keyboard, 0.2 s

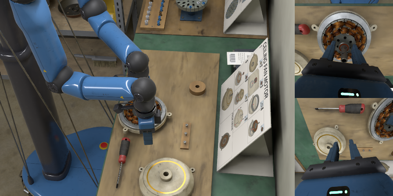R -71 1277 1014, 0 100 0, -5 0 100, 34. L -99 1356 1221, 0 100 0, 32 0 95, 51. Base. Camera 1436, -4 73 68, 100 6 0

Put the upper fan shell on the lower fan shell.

R> s1 L> r1
